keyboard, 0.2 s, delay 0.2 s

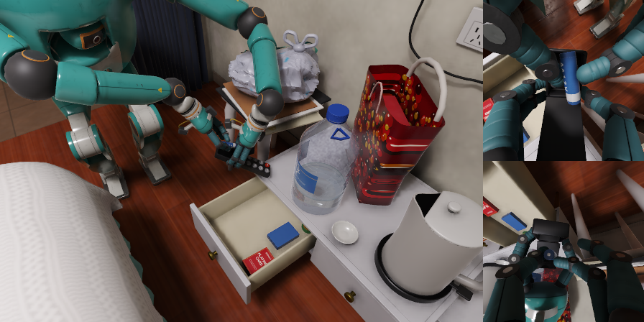R -62 633 692, 54 84 10, -18 0 98, 25, tips 0 -31 147, 12 29 147, -12 -8 135. L -35 678 668, -44 89 5, 8 -1 100, 43, tips 0 31 145, 12 -30 146, -12 -30 146. Camera 1086, -1 72 69, 100 2 0

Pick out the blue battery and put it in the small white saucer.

R> a19 r18 s3 k1 l2 x15 L> x15
